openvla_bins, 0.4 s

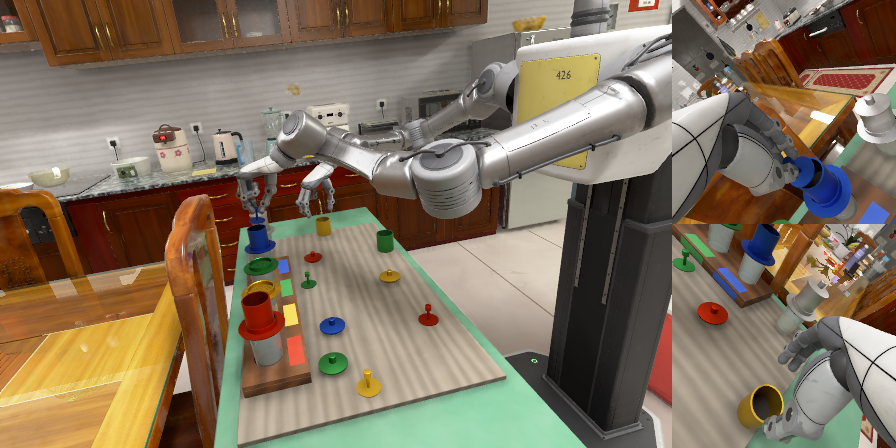R -55 -46 1186, 11 93 36, -87 26 -41, 67, tips 12 9 134, 26 93 135, 7 92 135, -11 44 71. L -196 -41 903, -11 91 41, 97 19 -15, 3, tips 17 -40 134, 26 -60 135, 7 -58 135, -11 -46 60. Base. Camera 485, -11 -92 -37

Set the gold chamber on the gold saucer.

132 131 135 128 128 128 164 128 128 128 128 128 128 128 128 128 128 128 128 124 131 133 128 128 128 0 128 128 128 128 128 128 128 128 128 128 128 128 128 128 128
